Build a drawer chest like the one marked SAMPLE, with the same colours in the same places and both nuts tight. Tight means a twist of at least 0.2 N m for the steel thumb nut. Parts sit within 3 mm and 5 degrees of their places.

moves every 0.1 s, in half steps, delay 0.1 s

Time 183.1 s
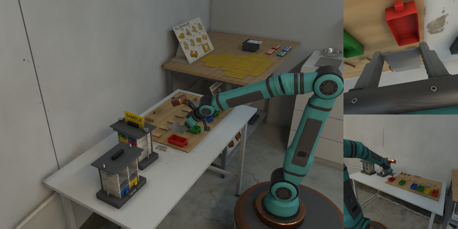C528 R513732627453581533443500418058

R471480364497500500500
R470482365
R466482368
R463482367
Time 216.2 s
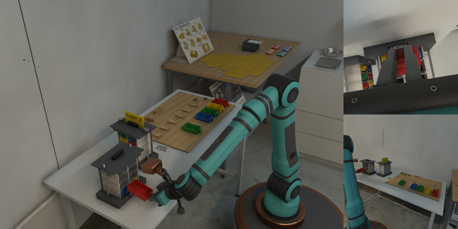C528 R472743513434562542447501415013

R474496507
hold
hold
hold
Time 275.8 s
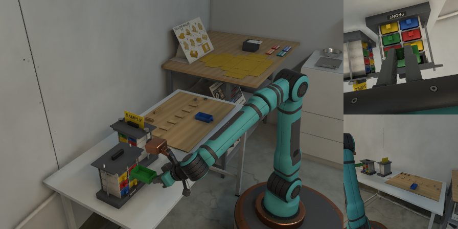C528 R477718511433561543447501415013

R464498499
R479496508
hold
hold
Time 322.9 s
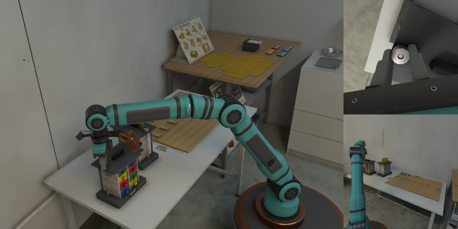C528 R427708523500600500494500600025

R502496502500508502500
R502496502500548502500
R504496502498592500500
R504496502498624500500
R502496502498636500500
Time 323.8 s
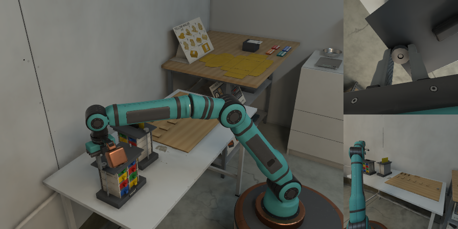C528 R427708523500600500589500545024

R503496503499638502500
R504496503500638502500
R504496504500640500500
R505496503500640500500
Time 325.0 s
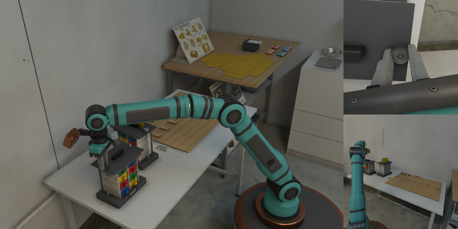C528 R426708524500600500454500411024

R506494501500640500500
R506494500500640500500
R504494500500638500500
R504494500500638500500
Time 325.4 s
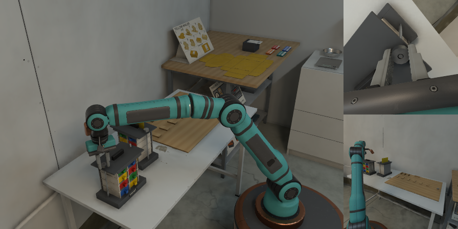C528 R427708524500600500403500475024

R504494501500638500500
R504494500500640500500
R504494501500640500500
R504494500498632501500
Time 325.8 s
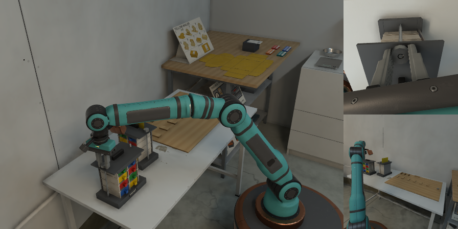C528 R427708524500600500417500555024

R503494500499592498500
R503494500498548499500
hold
hold
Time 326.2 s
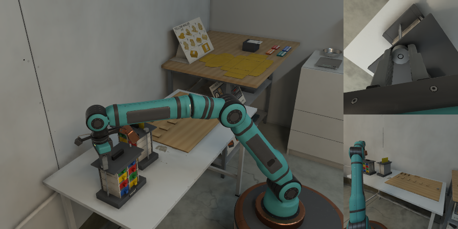C528 R427708524500600500454500589024

hold
R502494501500452500510
R502494501500406500509
R503496502500370500500
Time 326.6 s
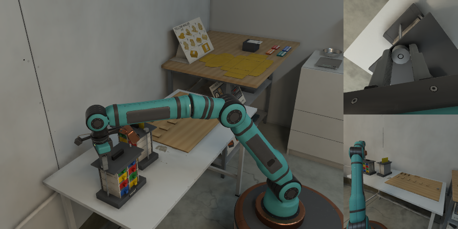C528 R427707523500600500444500583034

R503498503500362500500
R504496502500360500500
R503496501500360500500
R502496501500360500500
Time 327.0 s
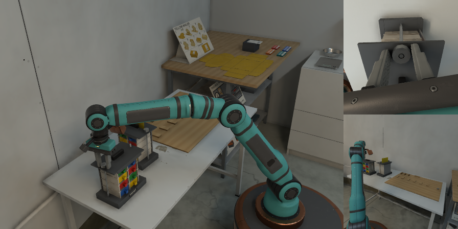C528 R427707523500600500401500515033

R502498502500362502500
R502496502500362502500
R504496501499362502500
R502496501500360500500
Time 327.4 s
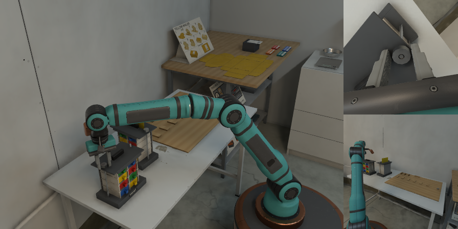C528 R427707524500600500423500437033

R501498501500360500500
R501496502498360501500
R503496501498362501500
R504496501498362500500
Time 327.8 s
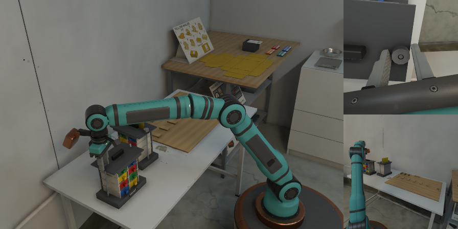C528 R427708523500600500496500400033

R504496502500362500500
R501498502500360500500
R501496503500360500500
R502498501500360500500
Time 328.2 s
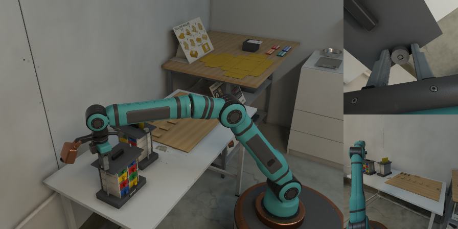C528 R427708523500600501571500430033

R503496500500360500500
R503496501497362499500
R502496501499362498500
R502498504500362498500
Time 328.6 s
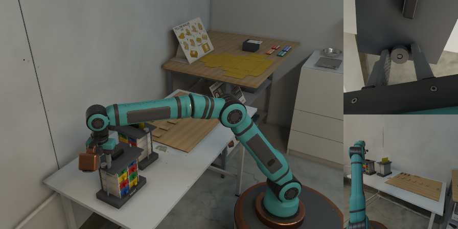C528 R427707523500600500600500506033

R502498502500360500500
R502496501500360500500
R502496501500360500500
R503496500500362500500
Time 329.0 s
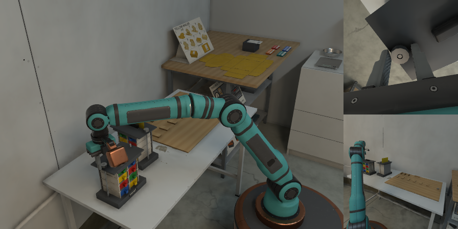C528 R427707524500600500562500578033

R503498501500368500500
R503498501502408499500
R502498502502452500500
hold
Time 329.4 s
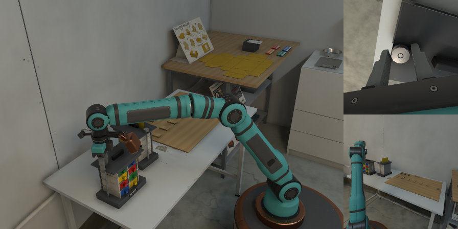C528 R427708523500600500498500600033

R502498502
hold
R502498502500500500483
hold
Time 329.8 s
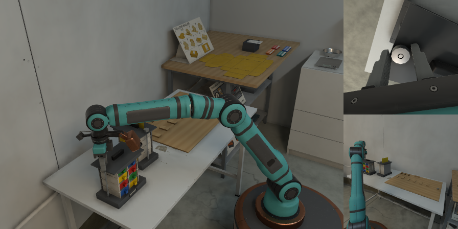C528 R427708523500600500495500600031

hold
hold
R504496502500526500500
R504496502500570500500
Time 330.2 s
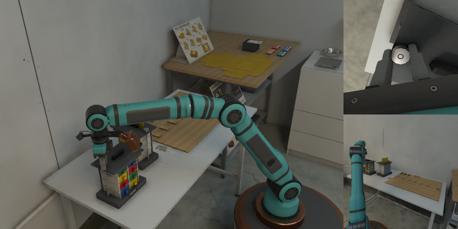C528 R427708523500600500497500600026

R504496502500610500500
R502496502500632500500
R502496501500638500500
R504496503498640501500
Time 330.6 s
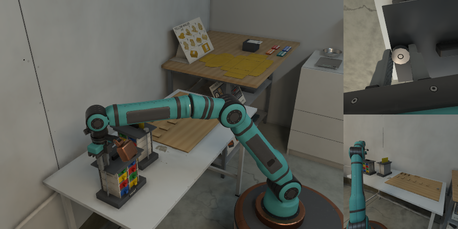C528 R427708523500600500563500578026

R504496502498640501500
R503496503499640502500
R504496502500640500500
R503496503500640500500
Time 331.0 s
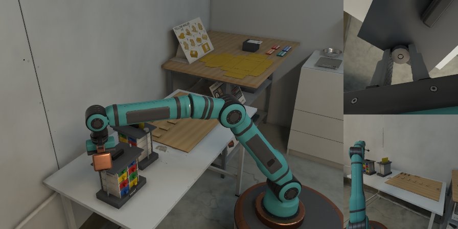C528 R427708523500600500600500505026

R504496502500640500500
R505496503500640500500
R505496502500638500500
R505496504500638500500
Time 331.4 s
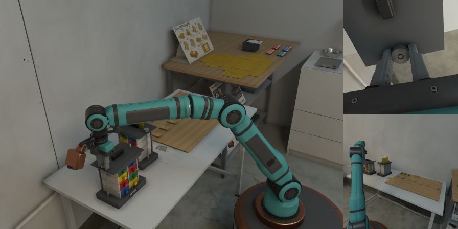C528 R426708523500600500570500429026

R506496503500638500500
R505496503500640500500
R506496502500640500500
R506496503500640500500
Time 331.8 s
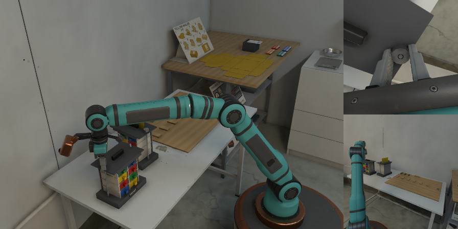C528 R426708523500600500494500400026

R506494502500640500500
R507494502500640500500
R505494502500638500500
R506494501499638498500
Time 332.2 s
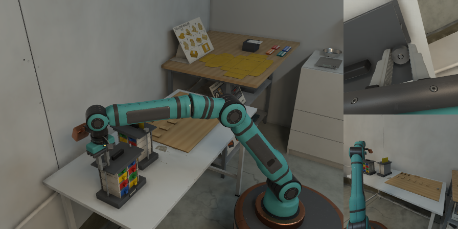C528 R426708524499600500422499438026

R504494501498638499500
R504494500498640499500
R504494501501640498500
R504494500500640498500
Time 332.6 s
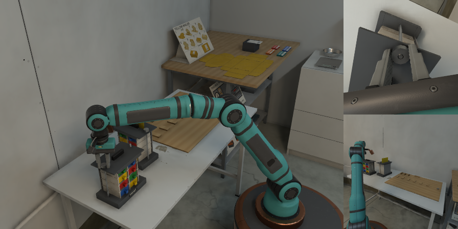C528 R427708524499600500401499516026

R504494501500640498500
R504494500497640499500
R503494501497614499500
R504494501499568499500
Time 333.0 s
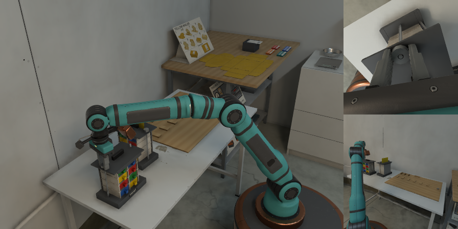C528 R427708524500600500444499583026

R503494502498528499500
hold
hold
hold
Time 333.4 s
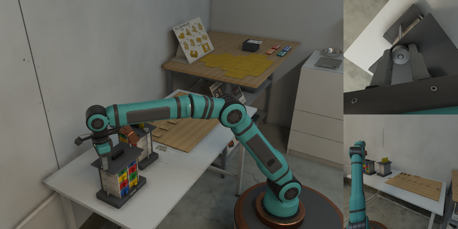C528 R427708524500600500455500589026

R504494502500500500510
R504494502500500500508
hold
hold
R502490501
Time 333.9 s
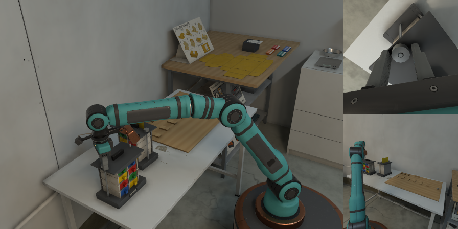C528 R427708524500600500455500589034

R502472501
R506452505500496500500
R514436516500490500500
R530430538500482500500
